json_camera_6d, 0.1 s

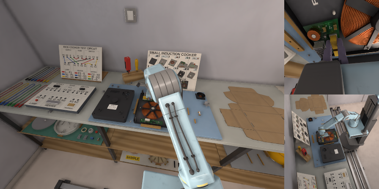R 58 17 808, 0 75 67, -16 66 -74, 13. Base. Camera 598, 0 -74 -67
{"arm": {"position": [0.058, 0.017, 0.808], "rotation": [0.987, 0.108, -0.118, -0.160, 0.658, -0.736], "gripper": 0.013}, "base": [0.000, 0.000, 0.000]}

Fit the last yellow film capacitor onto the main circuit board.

{"arm": {"position": [0.058, 0.018, 0.809], "rotation": [0.987, 0.108, -0.118, -0.160, 0.658, -0.736], "gripper": 0.023}, "base": [0.000, 0.000, 0.000]}
